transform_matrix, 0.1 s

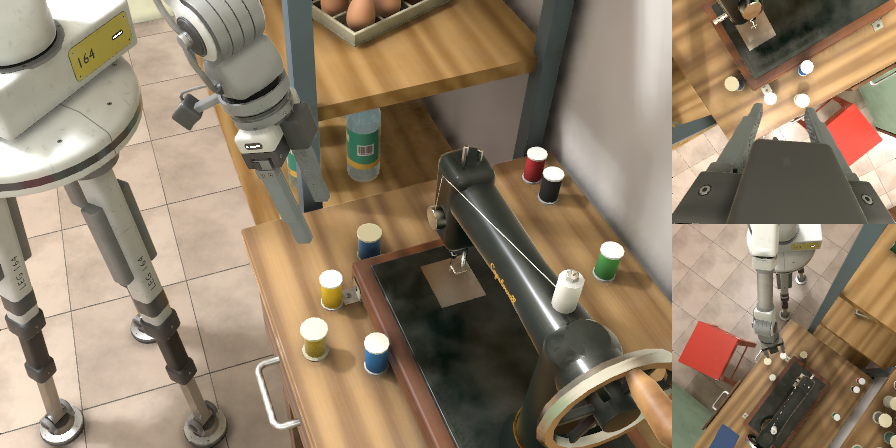R 556 -71 200, 29 7 -95, 24 -97 0, 54. Camera 883 -551 801, -36 58 -73, 87 50 -3
matrix: 0.928 0.237 0.287 0.556 0.225 -0.972 0.074 -0.071 0.297 -0.004 -0.955 0.200; gripper: 0.054

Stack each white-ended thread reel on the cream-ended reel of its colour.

matrix: 0.849 0.346 0.400 0.568 0.311 -0.938 0.151 -0.084 0.428 -0.004 -0.904 0.176
